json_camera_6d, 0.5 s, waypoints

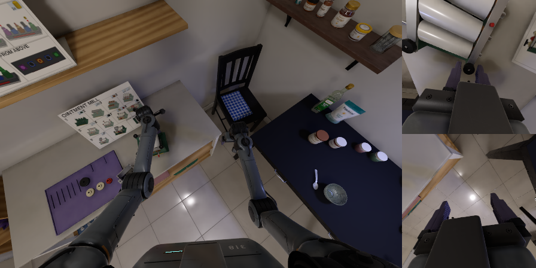R 189 52 863, 0 36 93, 100 -6 2, 94. L -289 -31 882, 0 36 93, -51 -80 31, 35. Base. Camera 921, 0 -36 -93
{"right": {"position": [0.189, 0.052, 0.863], "rotation": [-0.061, -0.930, 0.362, 0.998, -0.057, 0.022], "gripper": 0.094}, "left": {"position": [-0.289, -0.031, 0.882], "rotation": [-0.859, 0.478, -0.184, -0.513, -0.800, 0.311], "gripper": 0.035}, "base": [0.000, 0.000, 0.000]}

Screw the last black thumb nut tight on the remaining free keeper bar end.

{"right": {"position": [0.189, 0.052, 0.863], "rotation": [-0.061, -0.930, 0.362, 0.998, -0.057, 0.022], "gripper": 0.094}, "left": {"position": [-0.289, -0.031, 0.882], "rotation": [-0.846, 0.497, -0.191, -0.533, -0.789, 0.307], "gripper": 0.018}, "base": [0.000, 0.000, 0.000]}
